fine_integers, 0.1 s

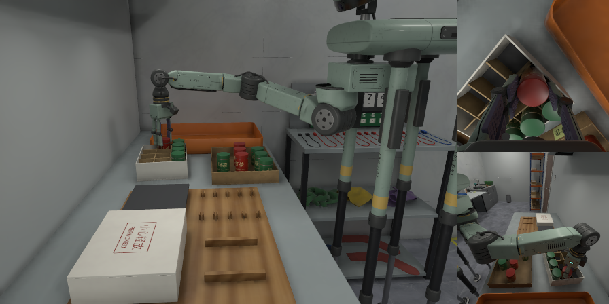R 832 -227 96, 0 0 -100, -64 -77 0, 47. Base. Camera 620 1063 440, -4 -95 -30, -100 4 -1
83246,-22689,9577,-29547,10656,-19,4691,0,0,0

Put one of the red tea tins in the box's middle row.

83259,-22673,8704,-29539,10648,-38,4224,1,2,0
